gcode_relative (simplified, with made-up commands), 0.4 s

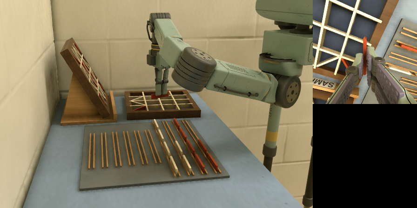R 526 -276 926, -1 0 -100, -14 99 0, 5. Base. Camera 956 851 1281, -33 -89 -32, -94 34 0

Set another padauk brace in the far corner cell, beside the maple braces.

G91 G1 X7.4 Y-54.2 Z-1.1 A-0.3 B-0.1 C-16.7 S0.0
